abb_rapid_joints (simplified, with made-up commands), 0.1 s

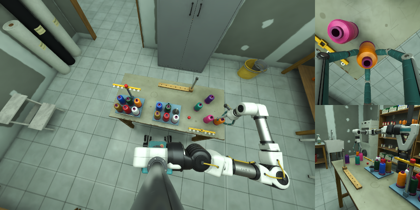R joints 112 107 -109 106 -96 91 -96, 315 -549 94, 0 0 -100, 11 -99 0, 48, tips 0 -31 199, 25 15 199, -26 16 199. Torso joints 334. Base. Camera 72 -11 1033, 36 2 -93, 3 -100 -1
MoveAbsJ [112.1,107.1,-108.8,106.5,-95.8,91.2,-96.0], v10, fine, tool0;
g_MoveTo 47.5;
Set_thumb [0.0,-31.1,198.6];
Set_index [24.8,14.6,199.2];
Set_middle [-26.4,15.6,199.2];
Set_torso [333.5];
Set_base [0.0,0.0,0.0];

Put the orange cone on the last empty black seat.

MoveAbsJ [112.6,106.8,-103.9,107.1,-94.2,96.6,-95.4], v200, fine, tool0;
g_MoveTo 32.5;
Set_thumb [0.0,-10.7,194.0];
Set_index [-0.7,0.3,190.7];
Set_middle [-0.3,-0.1,190.6];
Set_base [0.0,0.1,0.0];
